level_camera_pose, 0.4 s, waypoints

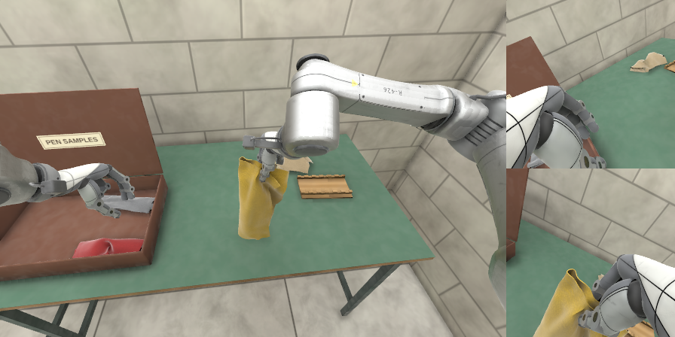R 25 380 383, -18 98 -2, -7 0 100, 0, tips 17 41 135, 25 54 136, 9 53 136, -11 46 60. L -306 416 320, 26 96 -1, -5 0 -100, 34, tips 14 -25 134, 26 -76 135, 7 -76 135, -11 -43 71. Base. Camera 1509, 0 69 73, 100 0 0
R506595346482598498493500600000t500500500i500500500m500500500r500500500 L423604330526596499495500400034t500500500i500500500m500500500r500500500 B500500500

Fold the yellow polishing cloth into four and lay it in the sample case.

R504581347494600499501501600000t503524491i497488495m497489494r500499501 L423604330526596499495500400035t500501500
